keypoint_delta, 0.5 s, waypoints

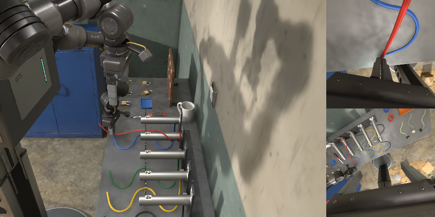R -102 513 732, 0 100 0, -17 0 -99, 110. L -212 1106 1180, 1 100 0, -30 0 -95, 4. Camera 1133, 3 62 78, 100 -5 0

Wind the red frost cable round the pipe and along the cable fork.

R498499501500501499501500499 L481504444500500505484499499
